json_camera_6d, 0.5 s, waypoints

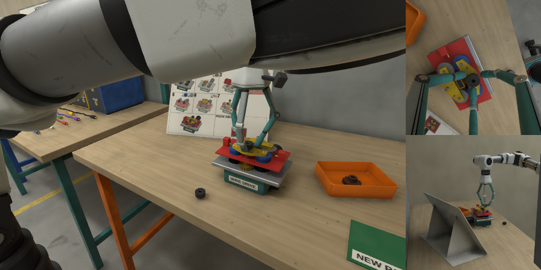R 114 22 540, 5 90 42, -100 5 1, 33, tips 0 -23 199, 20 11 200, -20 11 199. Base. Camera 1205, -5 -90 -42
{"arm": {"position": [0.114, 0.022, 0.540], "rotation": [0.007, 0.425, -0.905, -0.999, 0.046, 0.014], "gripper": 0.033, "thumb": [0.000, -0.023, 0.199], "index": [0.020, 0.011, 0.200], "middle": [-0.020, 0.011, 0.199]}, "base": [0.000, 0.000, 0.000]}

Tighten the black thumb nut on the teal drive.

{"arm": {"position": [0.114, 0.021, 0.540], "rotation": [0.947, 0.094, -0.308, -0.318, 0.414, -0.853], "gripper": 0.034, "thumb": [0.000, -0.023, 0.199], "index": [0.020, 0.011, 0.199], "middle": [-0.021, 0.011, 0.199]}, "base": [0.000, 0.000, 0.000]}
